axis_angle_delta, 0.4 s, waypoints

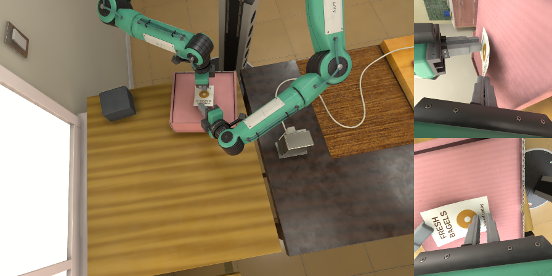R 440 93 996, 1 3 -100, -90 -43 -2, 12. L 535 130 1009, -49 -80 -35, 38 17 -91, 0. Base. Camera 849 352 1782, -26 -18 -95, -45 89 -5

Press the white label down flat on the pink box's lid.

right position: 0.0 0.0 -1.2; rotation: 0.56 -0.83 -0.01 0.2
left position: -0.1 -0.1 0.0; rotation: 0.75 -0.66 0.01 0.1; gripper: 0.0
base: 0.0 0.0 0.0
